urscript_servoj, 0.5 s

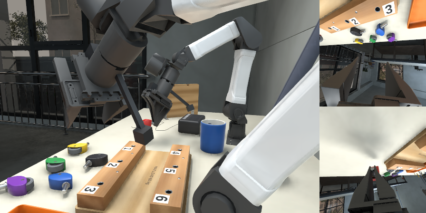R joints 26 -7 126 29 75 -15, 334 -129 72, 34 45 -82, -73 68 7, 9. L joints 9 -34 132 30 80 -12, 339 232 164, 73 -30 -61, 42 90 6, 72. Camera 75 564 265, 33 -93 -18, -94 -34 1
servoj([0.4579, -0.1217, 2.2027, 0.5107, 1.3099, -0.2677]) # right
rq_move(225) # right
servoj([0.1654, -0.5971, 2.3095, 0.5266, 1.3905, -0.2127]) # left
rq_move(10) # left

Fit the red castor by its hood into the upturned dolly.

servoj([0.4442, -0.2557, 2.2922, 0.3582, 1.0978, -0.3906]) # right
rq_move(255) # right
servoj([0.1942, -0.6933, 2.4165, 0.2944, 1.1511, -0.1880]) # left
rq_move(20) # left
